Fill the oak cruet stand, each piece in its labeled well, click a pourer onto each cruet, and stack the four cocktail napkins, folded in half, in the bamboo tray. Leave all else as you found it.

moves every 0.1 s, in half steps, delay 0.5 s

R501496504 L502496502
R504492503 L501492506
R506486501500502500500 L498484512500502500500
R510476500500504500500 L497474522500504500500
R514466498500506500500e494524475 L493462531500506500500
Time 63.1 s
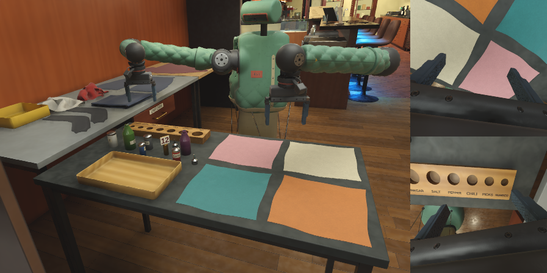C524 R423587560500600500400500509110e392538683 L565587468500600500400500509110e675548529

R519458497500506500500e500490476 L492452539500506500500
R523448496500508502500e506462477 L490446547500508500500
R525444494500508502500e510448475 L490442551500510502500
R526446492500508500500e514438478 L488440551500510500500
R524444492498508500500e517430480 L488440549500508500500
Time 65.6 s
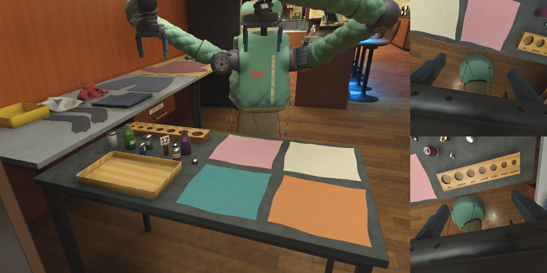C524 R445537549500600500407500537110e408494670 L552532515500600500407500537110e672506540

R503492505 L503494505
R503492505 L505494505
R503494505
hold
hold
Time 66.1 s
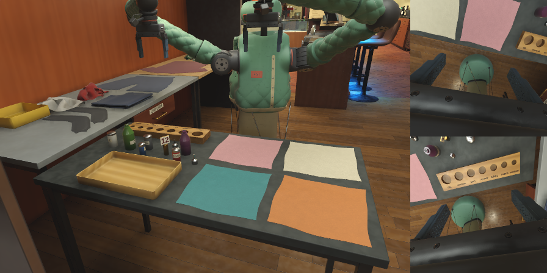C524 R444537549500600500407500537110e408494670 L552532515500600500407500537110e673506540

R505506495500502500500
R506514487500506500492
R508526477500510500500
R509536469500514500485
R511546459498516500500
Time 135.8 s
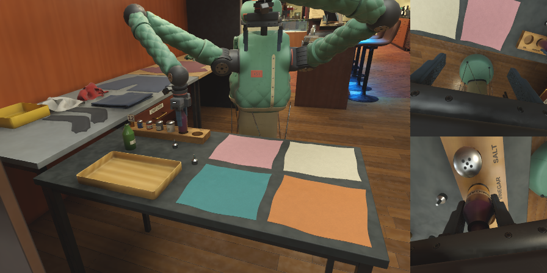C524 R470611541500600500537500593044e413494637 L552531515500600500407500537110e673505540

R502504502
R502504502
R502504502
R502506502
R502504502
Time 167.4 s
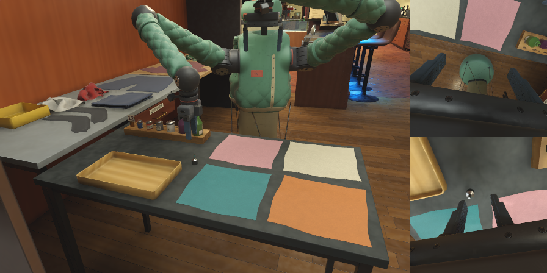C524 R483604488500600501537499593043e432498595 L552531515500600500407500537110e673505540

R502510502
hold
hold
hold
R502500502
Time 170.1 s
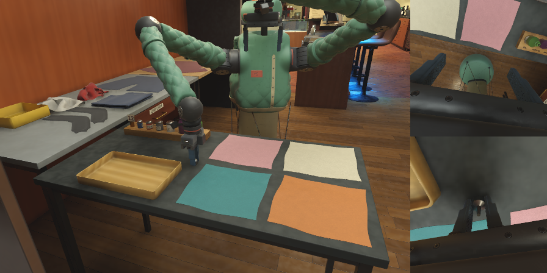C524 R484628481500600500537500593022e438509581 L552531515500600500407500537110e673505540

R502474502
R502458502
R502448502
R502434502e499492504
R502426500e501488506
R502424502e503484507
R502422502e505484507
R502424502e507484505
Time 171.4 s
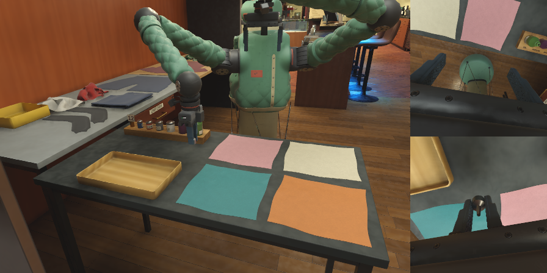C524 R484604482500600500537500593022e436500589 L552531515500600500407500537110e673505540

R503492571e477496531
R504496574e477498533
R504496576e476500535
R504496574500500502500e476502535
R504496574
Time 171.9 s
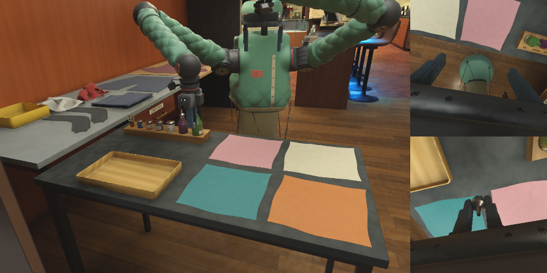C524 R485592487500600500537500593022e434494596 L552531515500600500407500537110e673505540

R502498573
R504496576
R504498578
R504496576
R503498571
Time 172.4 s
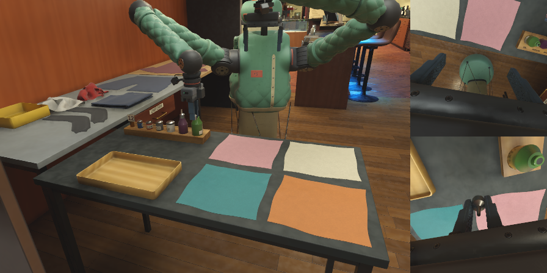C524 R485592508499600499537501593022e426492610 L552531515500600500407500537110e673505540

R502502561e478516525
R503508547
R502514525
R502518511
R504510503
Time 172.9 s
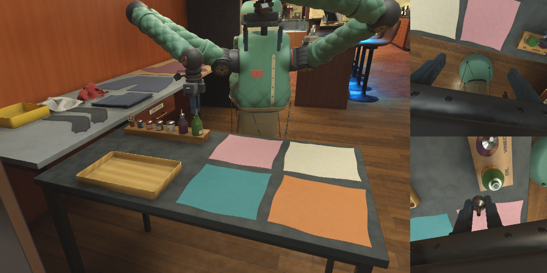C524 R486592525499600499537501593022e419491624 L552531515500600500407500537110e673505540

hold
R502496502
hold
hold
hold
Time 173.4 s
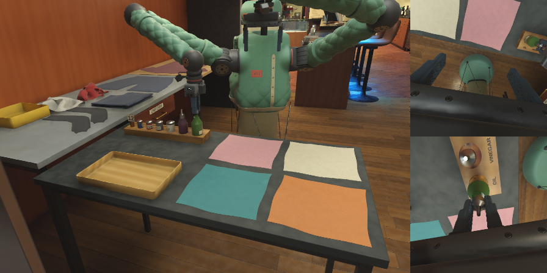C524 R486596535499600500537500593022e415494629 L552531515500600500407500537110e673505540

hold
R502498500
R500500500
R500502502
R502502502
R502502502
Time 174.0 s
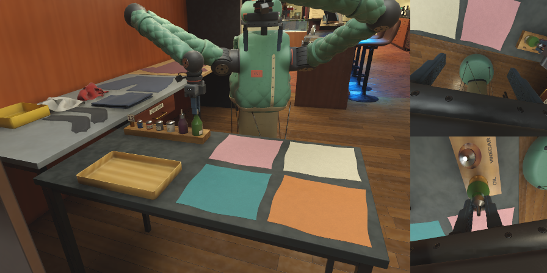C524 R486596535499600500537500593022e415494629 L552531515500600500407500537110e673505540

R502502502
R502502502
R502504502
R502502502
R502502502
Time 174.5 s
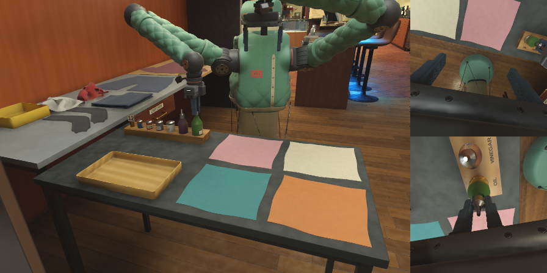C524 R486597535499600500537500593022e415494629 L552531515500600500407500537110e673505540

R502502502
R502502502
R502502502
R502502502
R502502502
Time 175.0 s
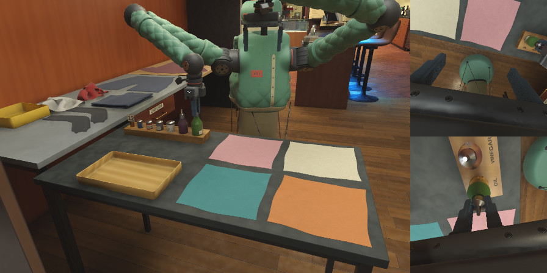C524 R486598535499600500537500593022e415494628 L552531515500600500407500537110e673505540

R502504502
R502506502
R502498502
hold
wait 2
R502498502
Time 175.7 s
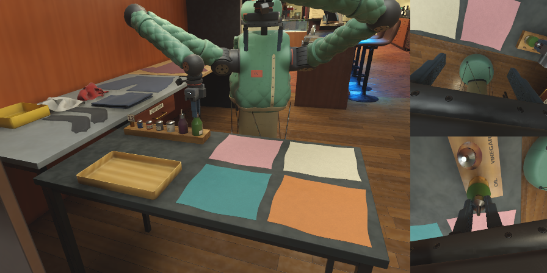C524 R486599535499600500537501593022e415495628 L552531515500600500407500537110e673505540

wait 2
R502500502
R502502502
R502504502
hold
R502506502
R500508502
R500510502
R502510502
R500512502
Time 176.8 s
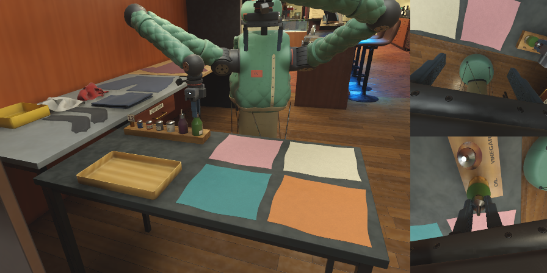C524 R486599535499600500537501593022e416494627 L552531515500600500407500537110e673505540

R500514502
R500516502
R500516502500500500500
hold
hold
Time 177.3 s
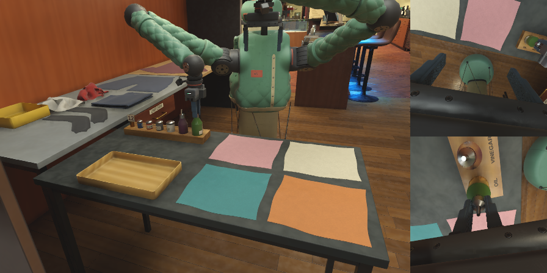C524 R486600535499600500537501593022e416495627 L552531515500600500407500537110e673505540

R500510502
R499506504
R501502504
R502498502
R502494502
R502490502
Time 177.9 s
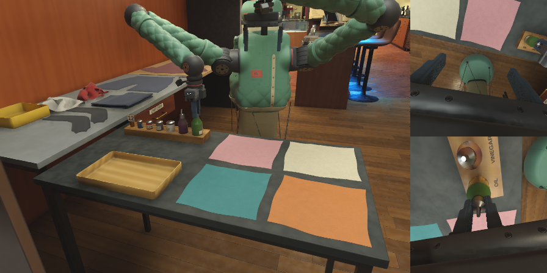C524 R486600535500600500537501593021e416495627 L552531515500600500407500537110e672505540

hold
hold
hold
R502494502
hold
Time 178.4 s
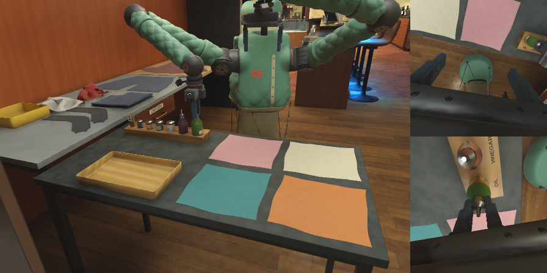C524 R486600535500600500537500593021e416495627 L552531515500600500407500537110e673505540

hold
R502498502
R502502502
hold
R502498502500500500521
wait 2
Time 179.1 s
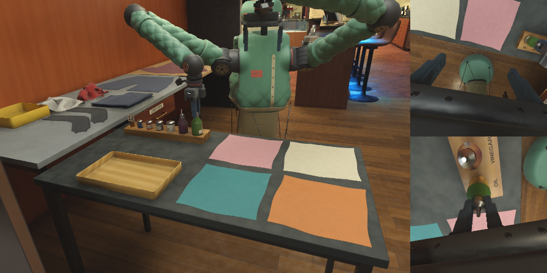C524 R486599535500600500537500593021e416494628 L552531515500600500407500537110e673505540

hold
R502496500
R502486500
R502476502
R502464502
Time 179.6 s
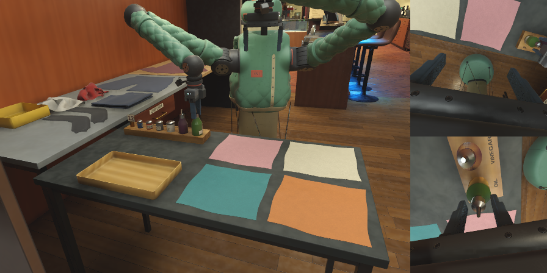C524 R486600535500600500537500593042e415495628 L552531515500600500407500537110e673505540

R502456502
R502452502
R504454503
R502460502
R502470502
R502482502
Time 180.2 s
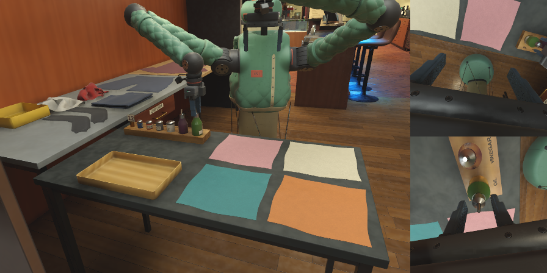C524 R486596535500600500537500593042e416494629 L552531515500600500407500537110e673505540

hold
hold
hold
R502488502e500498486 L504488503e493498495
R502474502e500484486 L504474503e493484495
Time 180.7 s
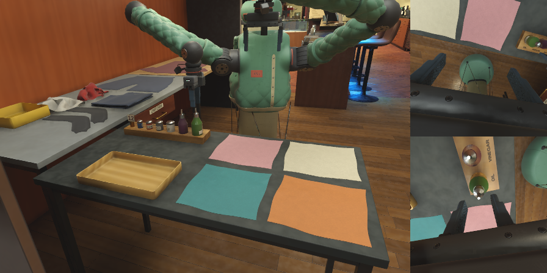C524 R486586535500600500537500593042e416491633 L552531515500600500407500537110e673505540

R502458502e502466486 L502458502e491470494
R504446503e504456488 L501446504e489462494
R504440503e504456488 L503442505e488460496
R502448502e504458488 L504450503e490462496
R502456500e504460486 L502458500e491466494
R502458500e504460485 L502458500e491466494
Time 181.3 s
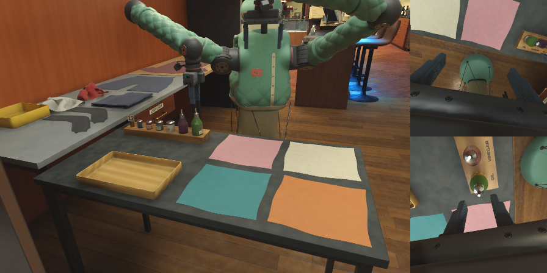C524 R486583535500600500537500593042e416489633 L552529515500600500407500537110e673503540

R502458502e503462484 L502458502e491468494
R502456502e502462486 L504454503e491466494
R502460502e503462484 L503458505e491468492
R502470502e503466480 L504470503e493474493
L502488502
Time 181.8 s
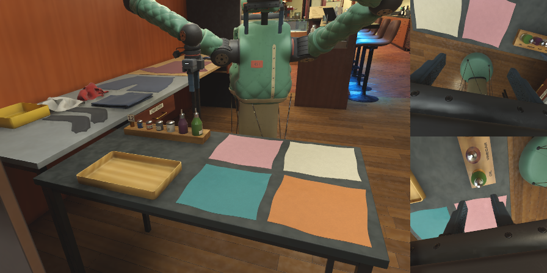C524 R486569535500600500537500593042e416477634 L552515515500600500407500537110e673491541

hold
hold
hold
hold
hold
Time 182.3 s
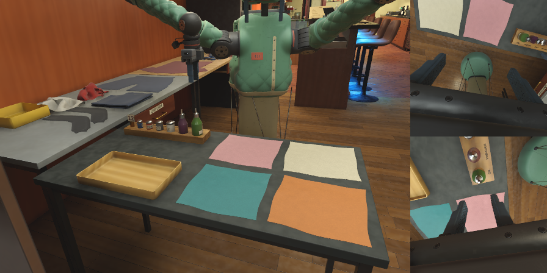C524 R486560535500600500537500593042e416467633 L552506515500600500407500537110e673481540

R504496503 B503500497
B508501493
B514501488
B519501484
B522502481
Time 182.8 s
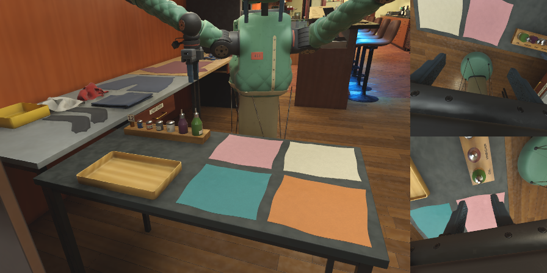C524 R486561535500600500537500593042e416466633 L552506515500600500407500537110e673480540

B526502478
B530502474
B533502472
B534502471
B535502470
